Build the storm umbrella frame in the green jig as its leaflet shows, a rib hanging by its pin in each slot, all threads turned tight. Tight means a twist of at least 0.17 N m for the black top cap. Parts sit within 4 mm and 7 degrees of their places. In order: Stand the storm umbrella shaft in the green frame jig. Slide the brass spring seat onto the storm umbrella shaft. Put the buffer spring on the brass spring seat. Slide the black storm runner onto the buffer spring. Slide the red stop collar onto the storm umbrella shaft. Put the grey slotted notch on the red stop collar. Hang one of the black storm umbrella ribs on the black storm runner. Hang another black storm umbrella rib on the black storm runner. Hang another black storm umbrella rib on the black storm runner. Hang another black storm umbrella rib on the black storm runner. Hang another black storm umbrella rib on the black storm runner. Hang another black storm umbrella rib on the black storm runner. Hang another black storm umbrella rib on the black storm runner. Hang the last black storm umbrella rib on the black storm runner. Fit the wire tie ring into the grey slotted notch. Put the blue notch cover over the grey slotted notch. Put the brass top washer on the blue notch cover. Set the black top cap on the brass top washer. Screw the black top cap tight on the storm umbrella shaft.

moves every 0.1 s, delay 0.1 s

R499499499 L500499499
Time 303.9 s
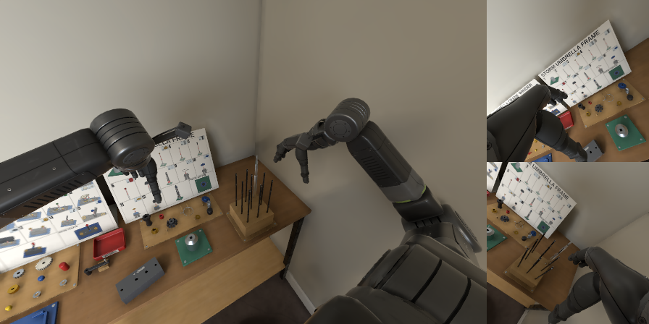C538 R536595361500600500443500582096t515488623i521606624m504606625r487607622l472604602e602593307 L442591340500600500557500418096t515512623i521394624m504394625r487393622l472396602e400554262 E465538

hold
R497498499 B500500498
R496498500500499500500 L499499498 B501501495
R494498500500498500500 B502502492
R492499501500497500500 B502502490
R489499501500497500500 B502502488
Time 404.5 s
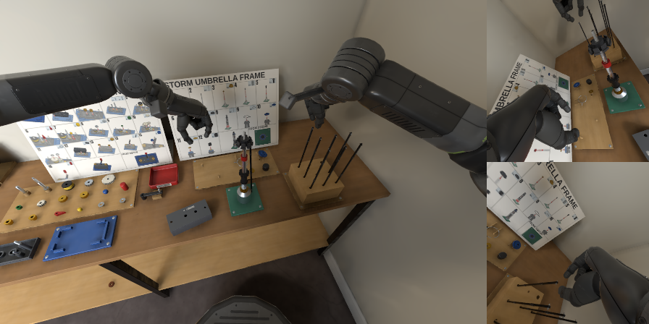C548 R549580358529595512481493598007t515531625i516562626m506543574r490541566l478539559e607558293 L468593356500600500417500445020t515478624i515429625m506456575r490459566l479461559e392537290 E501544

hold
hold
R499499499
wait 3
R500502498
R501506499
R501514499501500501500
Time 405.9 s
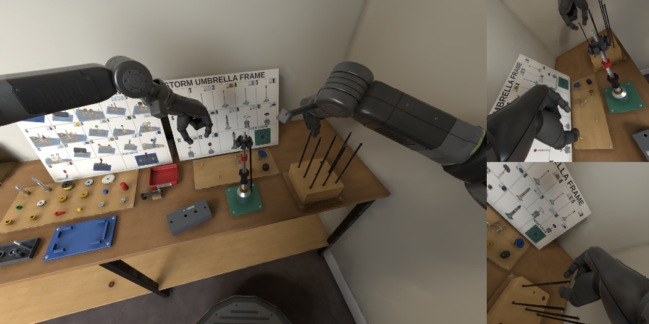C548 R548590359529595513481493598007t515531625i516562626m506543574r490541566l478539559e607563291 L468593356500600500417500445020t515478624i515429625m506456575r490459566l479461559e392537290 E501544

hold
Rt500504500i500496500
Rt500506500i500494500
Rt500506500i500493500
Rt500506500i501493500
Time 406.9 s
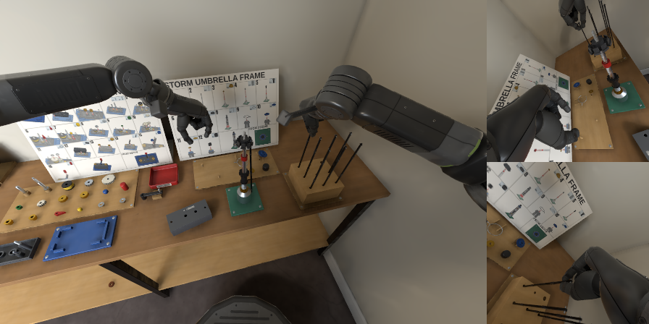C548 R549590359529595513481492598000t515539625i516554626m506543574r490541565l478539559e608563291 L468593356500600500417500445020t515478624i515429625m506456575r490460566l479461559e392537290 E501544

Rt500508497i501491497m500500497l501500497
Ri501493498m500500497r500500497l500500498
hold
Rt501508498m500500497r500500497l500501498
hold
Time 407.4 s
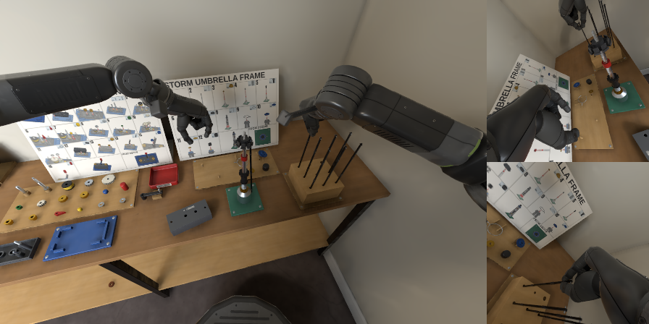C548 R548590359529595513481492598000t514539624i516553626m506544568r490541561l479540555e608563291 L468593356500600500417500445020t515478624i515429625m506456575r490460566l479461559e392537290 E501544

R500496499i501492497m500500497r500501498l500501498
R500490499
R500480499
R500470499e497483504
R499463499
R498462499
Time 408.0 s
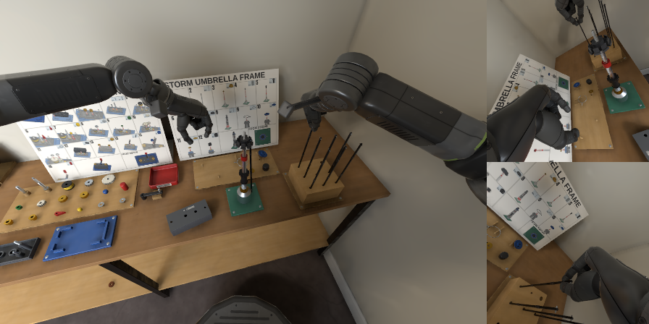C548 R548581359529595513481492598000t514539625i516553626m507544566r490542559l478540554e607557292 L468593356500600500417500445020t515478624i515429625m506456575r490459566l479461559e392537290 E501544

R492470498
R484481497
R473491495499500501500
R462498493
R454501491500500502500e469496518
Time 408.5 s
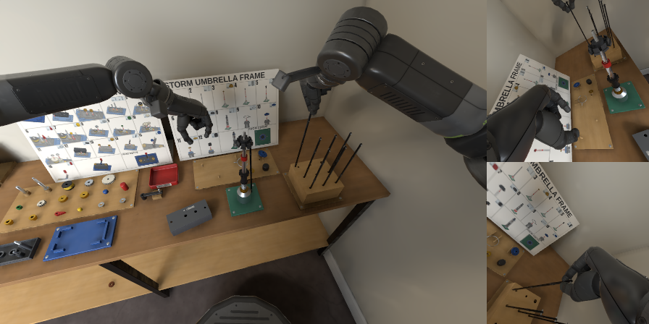C548 R540571358528595512481493598000t514539625i516553626m507544566r490542559l478540554e598553298 L468594356500600500417500445020t515478624i515429625m506456575r490459566l479461559e392537290 E501544

R449502490500500502500
R447502490500500502500 L500498499
R447503490499500502500
R447503490499500502500
R448503489500500502500e458496511
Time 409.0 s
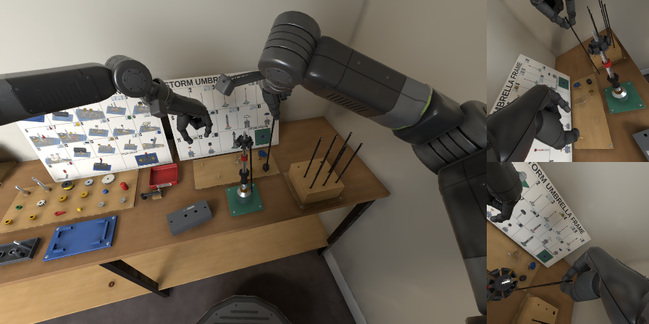C548 R515573353525596511481493598000t514539625i516553626m507544566r490542559l478540554e579552307 L468593356500600500417500445020t515478624i515429625m506456575r490460566l479461559e392537290 E501544

R450503485500499503500e464483507
R455503480e471472503
R465502475500500503500t502508498i501493498e479469500
R477502472e486478499
R491502473499500502500e498484498
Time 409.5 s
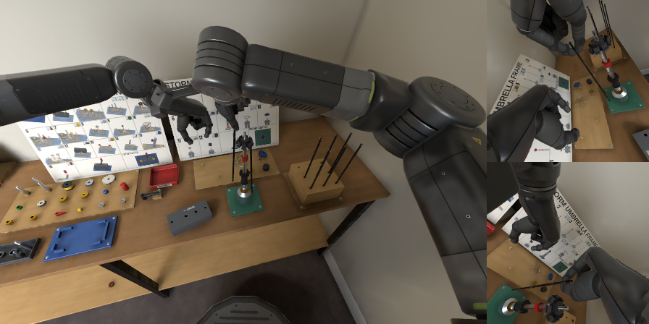C548 R492575344521597511481493598000t515539625i516553626m507544566r490542559l478540554e565541308 L469594356501600500417501445020t515478624i515429625m506456575r490459566l479461559e392537290 E501544

R503502479e507487497
R510501486499500501500
R510499492
R507500495
hold
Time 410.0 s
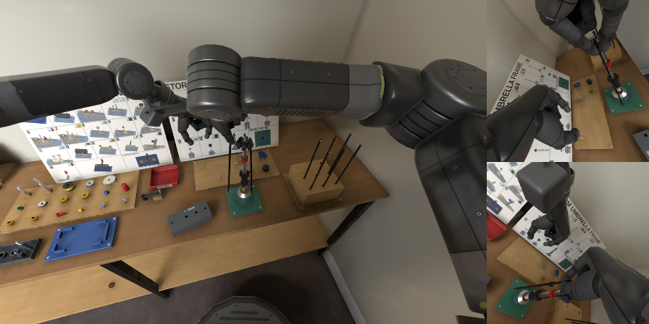C548 R493577337520598510481494598000t515539625i516553626m507544566r490542559l478540554e568539308 L469594356500600500417500445020t515478624i515429625m506456575r490459566l479461559e392537290 E501544

R501499499
hold
R501499499
hold
hold
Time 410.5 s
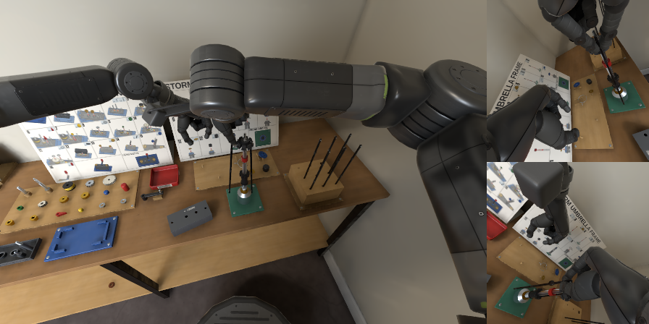C548 R494577337520598510481494598000t515539625i516553626m507544566r490542559l478540554e569539308 L468594356501600500417501445020t515478624i515429625m506456575r490460566l479461559e392537290 E501544

R502499499
hold
R502499499
hold
hold
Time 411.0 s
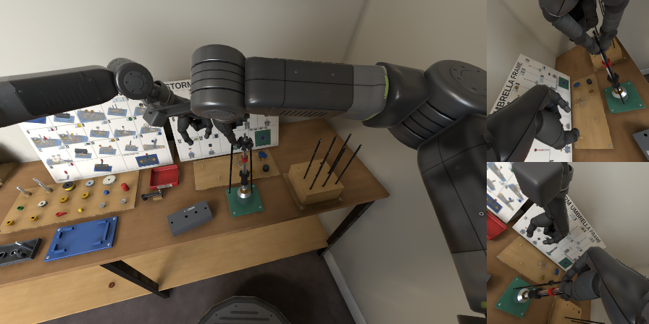C548 R494577337520598510481494598000t515539625i516553626m507544566r490542559l478540554e569539308 L468594356501600500417501445020t515478624i515429625m506456575r490459566l479461559e392537290 E501544

hold
R502499499500500501500
R504499499500500502500
R506498499
R507498499500500502500
R506499500
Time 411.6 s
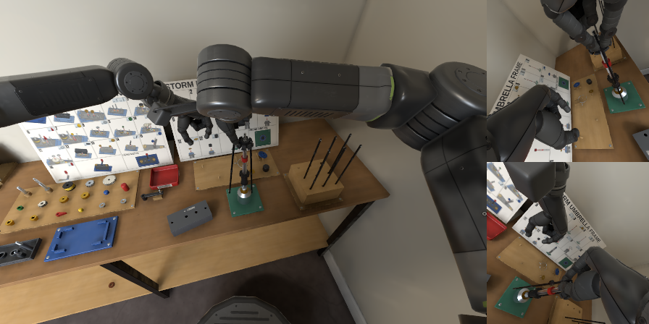C548 R496577337518598510481493598000t515539625i516553626m507544566r490542559l478540554e571539307 L469594356501600500417501445020t515478624i515429625m506456575r490459566l479461559e392537290 E501544

R504499500
R502499501
R502499501
R502499501
R502499501
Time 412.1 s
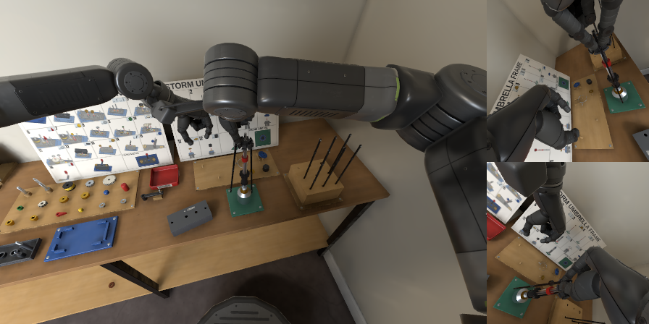C548 R497577338517598510481494598000t515539625i516553626m507544566r490542559l478540554e573540307 L468594356501600500417501445020t515478624i515429625m506456575r490459566l479461559e392537290 E501544

R503499500
R504499499
R504499498
R504498498
hold
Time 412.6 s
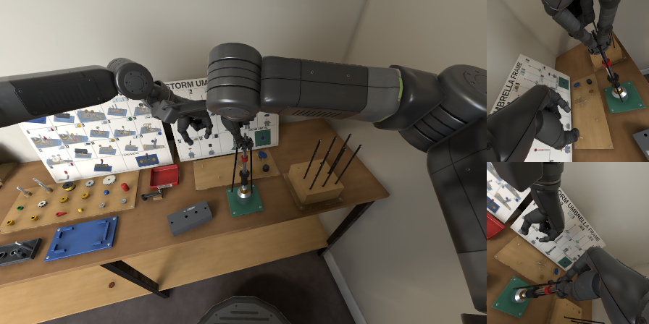C548 R498577338517598510481493598000t515539625i516553626m507544566r490542559l478540554e574540307 L468594356501600500417501445020t515478624i515429625m506456575r490459566l479461559e392537290 E501544

hold
hold
hold
hold
hold
Rt501506498i501494498
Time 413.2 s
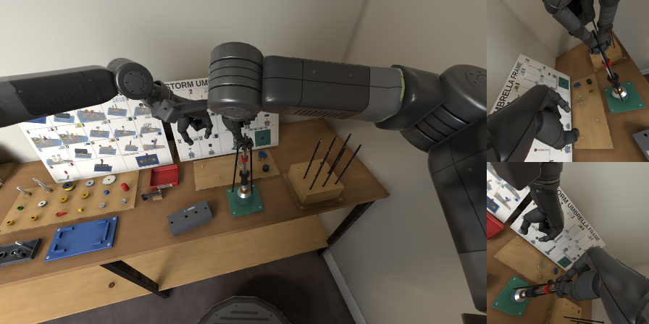C548 R498577338517598510481493598000t515539625i516553626m507544566r490542559l478540554e574540307 L468594356501600500417501445020t515478624i515429625m506456575r490459566l479461559e392537290 E501544

Rt500502499i500498499
Rt500499500i500501500
Rt500499500i500501500
Rt500498500i500502500
Rt500498500i499502500
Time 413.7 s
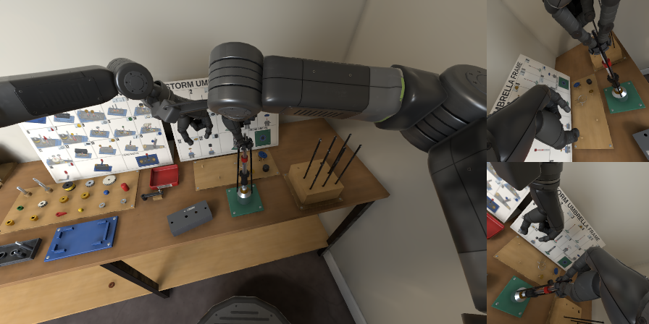C548 R498577338517598510481493598000t515538625i516555626m507544566r490542559l478540554e574540307 L468594356501600500417501445020t515478624i515429625m506456575r490460566l479461559e392537290 E501544

Rt500495500i499506500m500500501r500500501l500500501
Rt500493500i499508500m500500502r500500502l500499502
Rm500500502l501498503
Rt500498500i499503500m500500502r500500502l501499503
Ri500501500m500500502r500500502l501499503
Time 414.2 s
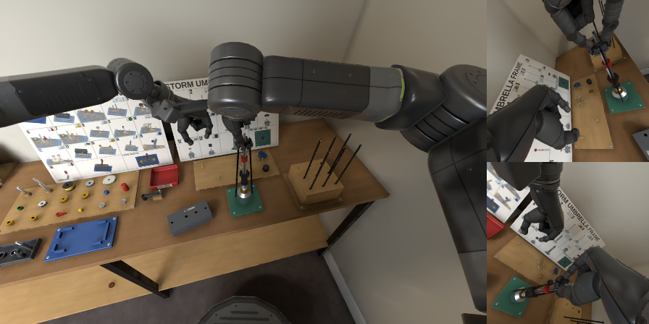C548 R498577338517598510481493598008t515530625i515563626m507544568r490541561l479539556e574540307 L468594356501600500417501445020t515478624i515429625m506456575r490459566l479461559e392537290 E501544

Rm500500502r500500502
Ri500500499m500500502r500500502l500500502
R501496499m500500502r500500502
R502492499m500500502
R507487500500500501500m500500502r500499501
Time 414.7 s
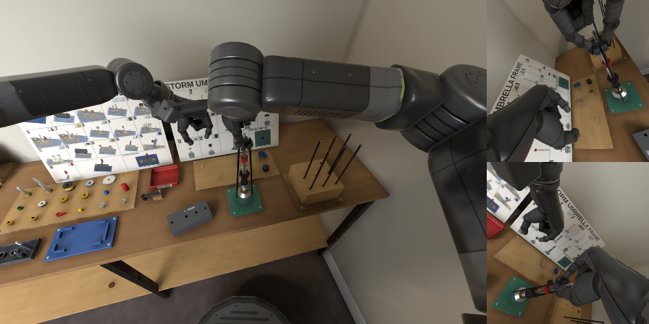C548 R498576338517598510481493598007t515531625i515562625m507544571r490541564l479539559e574539307 L468594356501600500417501445020t515478624i515429625m506456575r490459566l479461559e392537290 E501544

R514485501500500502500m499500502r500499501
R526487503499500505500m499500502
R538491506499500507500
R550498509499500509500m500500501r500500501e554512481
R557502510498500510500
